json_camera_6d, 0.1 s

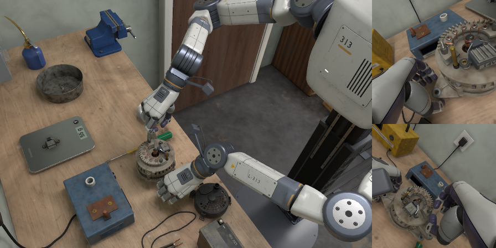R -83 16 936, -13 69 71, -68 46 -57, 4, tips 18 33 107, 18 61 107, 6 43 75, -10 40 66, -22 39 60. L -44 189 963, -20 42 88, 86 -36 37, 44, tips 15 -17 124, 21 -76 125, 4 -76 125, -12 -76 122, -28 -79 109. Base. Camera 914, 6 -64 -77
{"right": {"position": [-0.083, 0.016, 0.936], "rotation": [0.724, 0.556, -0.409, -0.677, 0.460, -0.574], "gripper": 0.004, "thumb": [0.018, 0.033, 0.107], "index": [0.018, 0.061, 0.107], "middle": [0.006, 0.043, 0.075], "ring": [-0.010, 0.040, 0.066], "little": [-0.022, 0.039, 0.060]}, "left": {"position": [-0.044, 0.189, 0.963], "rotation": [-0.477, -0.830, 0.289, 0.856, -0.363, 0.369], "gripper": 0.044, "thumb": [0.015, -0.017, 0.124], "index": [0.021, -0.076, 0.125], "middle": [0.004, -0.076, 0.125], "ring": [-0.012, -0.076, 0.122], "little": [-0.028, -0.079, 0.109]}, "base": [0.000, 0.000, 0.000]}

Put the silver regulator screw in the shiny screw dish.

{"right": {"position": [-0.082, 0.037, 0.948], "rotation": [0.682, 0.587, -0.438, -0.719, 0.426, -0.549], "gripper": 0.004, "thumb": [0.017, 0.033, 0.107], "index": [0.018, 0.061, 0.107], "middle": [0.006, 0.043, 0.074], "ring": [-0.010, 0.040, 0.066], "little": [-0.021, 0.039, 0.060]}, "left": {"position": [-0.044, 0.189, 0.962], "rotation": [-0.476, -0.830, 0.289, 0.856, -0.363, 0.369], "gripper": 0.044, "thumb": [0.015, -0.017, 0.124], "index": [0.021, -0.076, 0.125], "middle": [0.004, -0.077, 0.125], "ring": [-0.012, -0.077, 0.122], "little": [-0.028, -0.079, 0.109]}, "base": [0.000, 0.000, 0.000]}
